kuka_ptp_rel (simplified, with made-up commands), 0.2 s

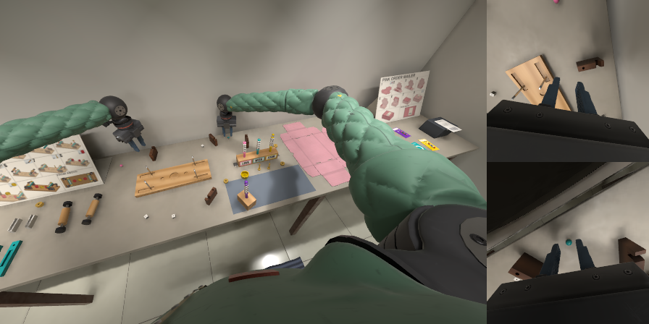R joints 80 30 -99 73 -95 74 -120, 926 -170 37, 0 0 -100, -27 -96 0, 31. L joints 83 48 -94 94 85 -80 101, 837 286 142, 0 -1 -100, 81 -58 0, 31. Torso joints 719. Base. Head -17 49. Camera 141 -22 695, 62 -20 -76, -30 -95 0

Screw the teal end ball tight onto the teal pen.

L: PTP_REL {A1 -0.93, A2 2.02, A3 0.80, A4 -2.80, A5 0.30, A6 0.30, A7 -1.42}
